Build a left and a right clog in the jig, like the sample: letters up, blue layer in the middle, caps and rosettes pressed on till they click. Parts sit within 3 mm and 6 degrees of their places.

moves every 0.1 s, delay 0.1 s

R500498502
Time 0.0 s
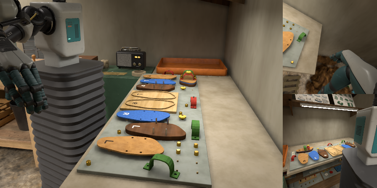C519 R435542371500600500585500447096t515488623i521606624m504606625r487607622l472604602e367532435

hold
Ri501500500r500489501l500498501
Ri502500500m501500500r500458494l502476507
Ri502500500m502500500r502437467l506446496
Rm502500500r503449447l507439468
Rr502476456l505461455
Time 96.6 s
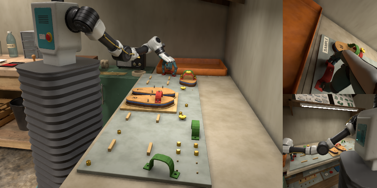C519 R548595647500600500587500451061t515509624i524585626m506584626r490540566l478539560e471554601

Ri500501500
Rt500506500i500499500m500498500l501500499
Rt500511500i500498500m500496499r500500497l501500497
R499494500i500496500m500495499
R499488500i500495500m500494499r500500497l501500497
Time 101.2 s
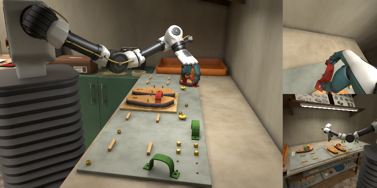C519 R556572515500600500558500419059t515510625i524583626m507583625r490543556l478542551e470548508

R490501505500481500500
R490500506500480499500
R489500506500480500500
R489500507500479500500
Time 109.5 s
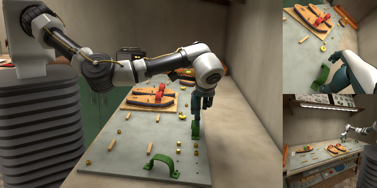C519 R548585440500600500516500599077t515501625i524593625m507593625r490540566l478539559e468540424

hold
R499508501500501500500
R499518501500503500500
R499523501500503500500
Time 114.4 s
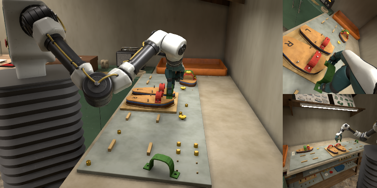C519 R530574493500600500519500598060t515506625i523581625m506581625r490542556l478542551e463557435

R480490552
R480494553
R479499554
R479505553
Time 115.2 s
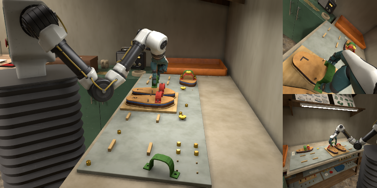C519 R517577534499600500519500598060t515506625i523581625m506581625r490542556l478542551e454573488

R494505513
hold
hold
R499498500
hold
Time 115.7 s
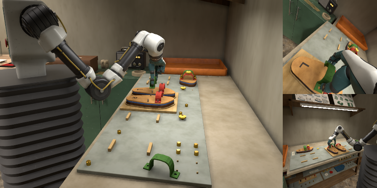C519 R516579537499600500519500598060t515506625i523581625m506581625r490542556l478542551e452573491

hold
hold
R499499500500501500500
hold
hold
R499498501
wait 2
R498503500500499499500
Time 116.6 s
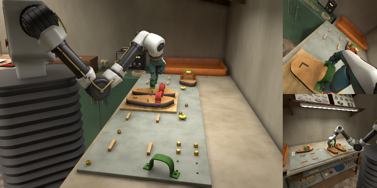C519 R516579537499600500520500598060t515506625i523581625m506581625r490542556l478542551e452573491

R498507500
R498510500
R499509501
R499508501
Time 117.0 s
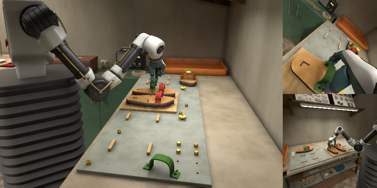C519 R516582537500600500519500598060t515506625i523581625m506581625r490542556l478542551e451574491

R499506501
R499503500500500499500
hold
hold
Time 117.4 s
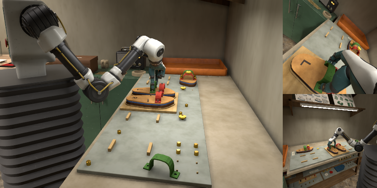C519 R516584537500600500519500598060t515506625i523581625m506581625r490542556l478542551e450575490

hold
R498499501t500505500i500497500m500498500
Rt499500500i500499500m500499500
Rt500498500i500502500m500502500
R499497500t500496500i500505500m500504500
R499492500t500493500i500512500m500512500r500499502l500499501
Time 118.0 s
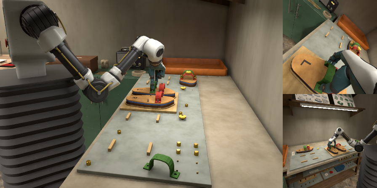C519 R516585537500600500519500598064t515504625i524582625m506582625r490542556l478542551e450575491

R499485500t500495500m500510500l500500503
R499478500t500499500i500506500r500499506l500499504
R499474500t500502500r500499504
R499476500l501498505
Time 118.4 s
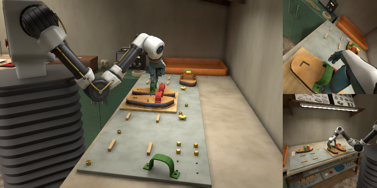C519 R516580537500600500519500598079t515499625i524593625m506593625r490541559l478541554e451574491

R498481501r500500502l501498503
R498489501t500501500r500500502l501499503
Rr500500502
Rr500500502l500500501
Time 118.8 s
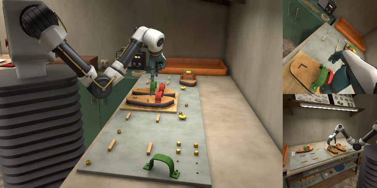C519 R516573537500600500519500598078t515500625i524593625m506593625r490540563l479539558e454572493

R499498500r500500502l500500501
hold
B500500497
B500501490
B500502478
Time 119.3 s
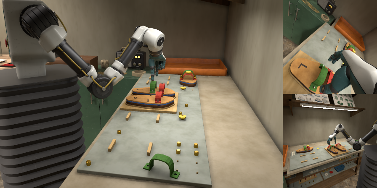C519 R516573536500600500519500598077t515501625i524593625m506593625r490540565l479539560e454571492

B499503466
B499504455
B499506446
B499507437
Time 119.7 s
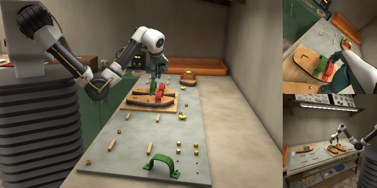C519 R517573523500600500530500595077t515501625i524593625m506593625r490540565l479539560e452571487

B499507430
B499507425
B499507421
B499508418
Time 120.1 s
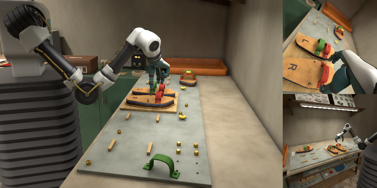C519 R515573494500600500551500586077t515501625i524593625m506593625r490540565l479539560e442571473

B500508419
B500508423
B499507426
B499507430
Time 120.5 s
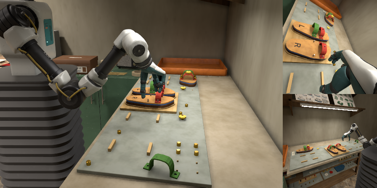C519 R508573470500600500568500573077t515501625i524593625m506593625r490540565l479539560e434571466

B499506439
B499505448
B499504458
B500503468
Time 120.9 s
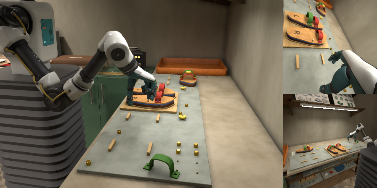C519 R498573451500600500579500561077t515501625i524593625m506593625r490540565l479539560e424571459

B500502479
hold
hold
hold
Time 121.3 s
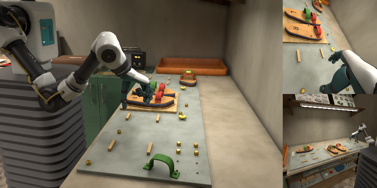C519 R495573446500600500582500557077t515501625i524593625m506593625r490540565l479539560e420571457

R502500492500505500500 B500500499
R505502483500510500500
R509504473500515500500
R511505468500517500500
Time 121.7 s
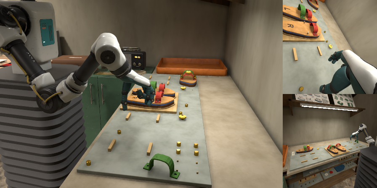C519 R496574441500600500587500549077t515501625i524593625m506593625r490540565l479539560e419571455

R512505464500519500500
R511505464499520500500
R511505464499520499500
R511506464499520499500
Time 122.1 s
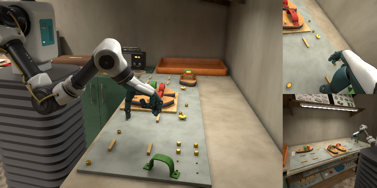C519 R501577427500600500597500526077t515501625i524593625m506593625r490540565l479539560e418570448

R512505464499520500500
R512505465500520500500
R512505465500519500500
R511506464499519500500
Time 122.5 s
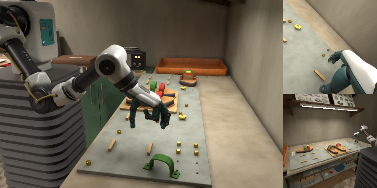C519 R505579412500600501600500499077t515501625i524593625m506593625r490540565l479539560e419567444

R512505464499520500500
R512505465499520499500
R512505465499520499500
R511505465499519500500
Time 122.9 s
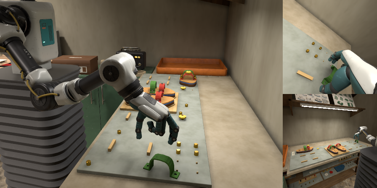C519 R510583396500600500595500470077t515501625i524593625m506593625r490540565l479539560e423562439

R509505471499516500500
R507504479499512500500
R503502490
hold
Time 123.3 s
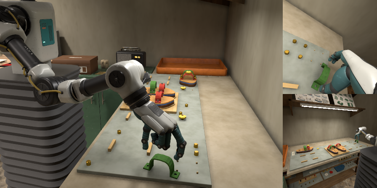C519 R513585386499600500589501454077t515501625i524593625m506593625r490540565l479539560e426558438

hold
hold
hold
hold
R499508501
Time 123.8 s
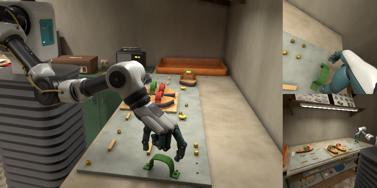C519 R513585386500600500589500454077t515501625i524593625m506593625r490540565l479539560e426558438

R499518501500500499500
R498524502
R499521502
R499512501
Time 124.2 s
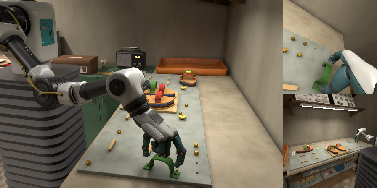C519 R513591386500600500589500454077t515501625i524593625m506593625r490540565l479539560e425559439

R499503501500500500500
hold
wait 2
Rt500504500i500495500m500495500
hold
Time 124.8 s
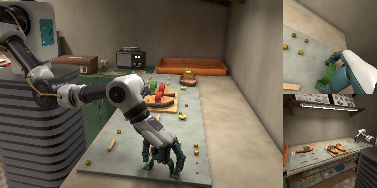C519 R513595386500600500589500454077t515501625i524593625m506593625r490540565l479539560e424560439

Rt500504500i500495500m500495500
Rt500504500i500495500m500495500
Rt500504500i500495500m500495500
Rt500504500i500495500m500495500
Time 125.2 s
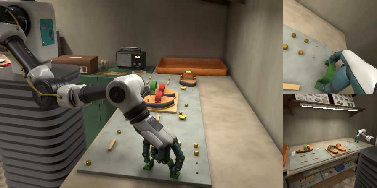C519 R513595386500600500589500454065t515506625i524585625m506586625r490540565l479539560e424560439

Rt500504500i500495500m500495500
Rt500501500i500499500m500499500
Rt500506500i500498500m500498500r500500499l500500499
Rt500510500i500497500m500497499r500500497l501500497
R500495501
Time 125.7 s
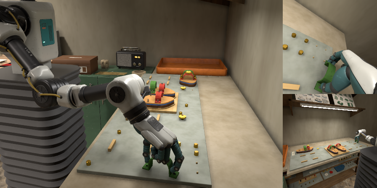C519 R513595386500600500589500454061t515507624i524583625m506583625r490540565l479539559e424560439

R500488501i500495500m500495499r500500497
R500479501r500500497l500500497
R499471501
R499468501t501509500r499500497
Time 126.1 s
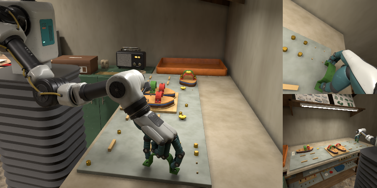C519 R513590386500600500589500454060t515508625i524583626m507583625r491540561l479539555e425559439

R499472501r499500497l500501498
R499482502
R499491502
Rr500501499l500501498
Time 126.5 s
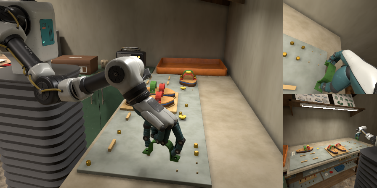C519 R513581386500600500589500454060t515508625i524583626m507583625r490540558l478540553e427557437

hold
hold
Rm500496500r500501499l500501499 B500502503
B498507513
R500497502 B496515526
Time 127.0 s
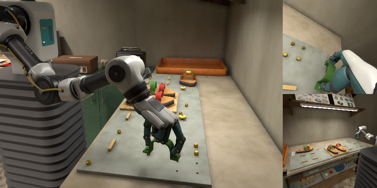C519 R514581387500600500589500455060t515508625i524583626m507583625r490541557l478541551e427557438

Rr500502499 B493523540
B491530551
B490536561
B488540569
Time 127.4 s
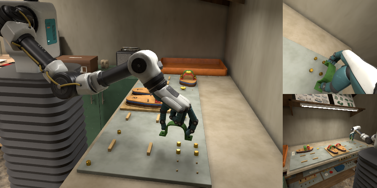C519 R529581416500600500594500466060t515508625i524583626m507583626r490543556l478542551e435557453

B487543575
B486544577
B486543576
B486542574
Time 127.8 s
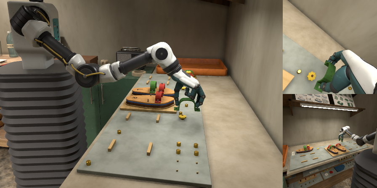C519 R546581470500600500599500487060t515508625i524583626m507583626r490543556l478542551e447557484

B488539569
B490534561
B491529551
B493522538
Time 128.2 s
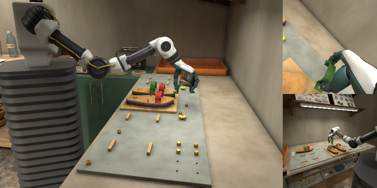C519 R551581519500600500600500507060t515508625i524583626m507583626r490543556l478542551e451557515

B496514525
B499506512
hold
hold
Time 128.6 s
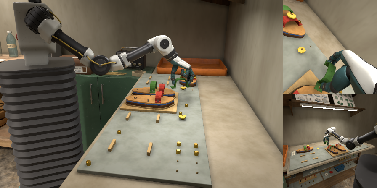C519 R551581536500600500599500513060t515508625i524583626m507583626r490543556l478542551e451557528

hold
hold
R497497503
hold
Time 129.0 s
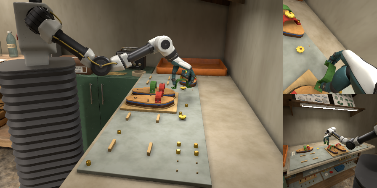C519 R551581535500600500599500513060t515508625i524583626m507583626r490543556l478542551e451557528

hold
hold
hold
hold
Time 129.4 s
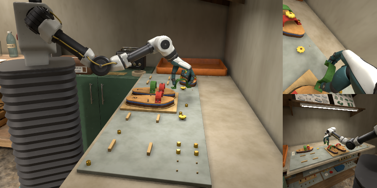C519 R551581535500600500599500513060t515508625i524583626m507583626r490543556l478542551e451557528

R493491497500495500500
R487485492500490500500
R481479487500485500500
R477478484500482500500
R476482483500480500500
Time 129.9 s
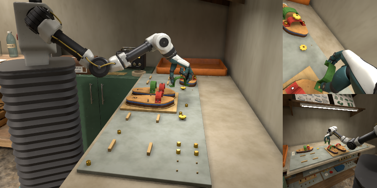C519 R547577532500600500597500524060t515508625i524583626m507583626r490543556l478542551e450558522

R476488483500480500500
R476494484501480501500
R476495484501480501500
R476496484501480501500
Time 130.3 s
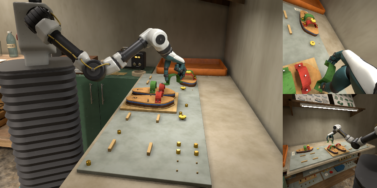C519 R538572526500600500587500549060t515508625i524583626m507583626r490543556l478542551e447559508

R476496484500480500500t502509499i499496499
R476496484500480500500
R477496484500480501500
R477497484501480501500
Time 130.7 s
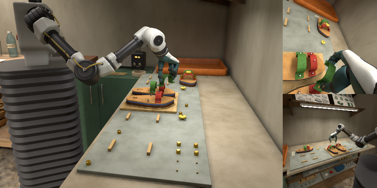C519 R529572519500600500571500570060t516508624i524583625m507583626r490543556l478542551e442557494

R476498484501481501500
R476499484500481500500t499509500
R477501484500481500500
R477507484500480501500
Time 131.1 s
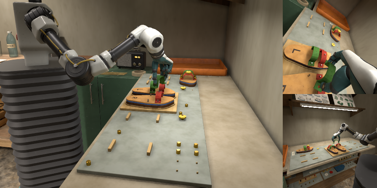C519 R520571513499600500550500586060t517508624i523583625m507583626r490543556l478542551e437552481

R477513484500481501500
R480515487501484501500
R483514490501487500500
R490508494500492500500
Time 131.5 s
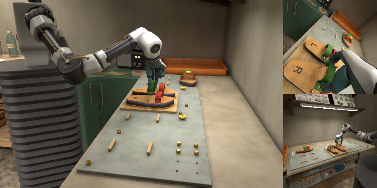C519 R512576507499600500527500596060t516508624i523583625m507583626r490543556l478542551e433548473

hold
hold
hold
R498502501499500497500
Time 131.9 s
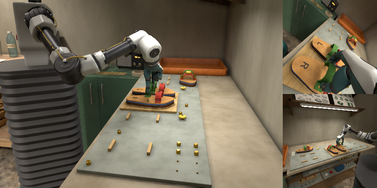C519 R510578506499600500520500598060t516508624i523583625m507583626r490543556l478542551e432547471

R497505500498499494500
R497508500498499494500
R498507500
R499508501
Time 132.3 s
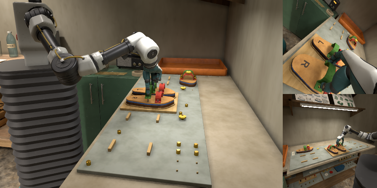C519 R509581505504600498519501598060t516508624i523583625m507583626r490543556l478542551e429547469

R499507501
R499504501
hold
hold
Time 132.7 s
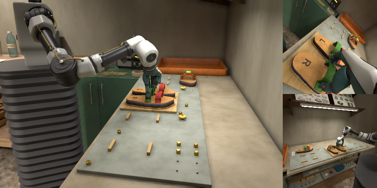C519 R509584505505600498519501598060t516508624i523583625m507583626r490543556l478542551e428549469

hold
R499499501t500505500i500498500m500498499
Rt501500500i500499500m500499500
Rt500498500i500502500m500502500
R499497501t500496500i500504500m500504500
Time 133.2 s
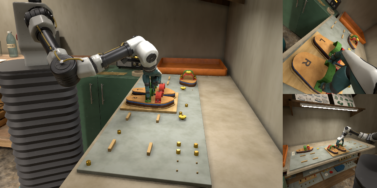C519 R509584505505600498519501598063t516506624i524584625m507584625r490543556l478542551e428549470

R499492501t500492500i500510500m500510500r500499502l500499501
R498486501t499494500m500508500r500496504l501497503
R499478500t499497500i500505500r500499505l500499504
R499475500r500499503l501499503
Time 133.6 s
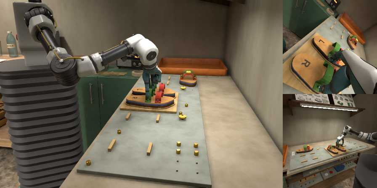C519 R509581505505600498519501598078t515500624i524593625m507592625r490541558l478540553e428548469

R499477501t500501500r500501505l500501504
R499482501l501499504
R499489501l501499504
Rr500500502
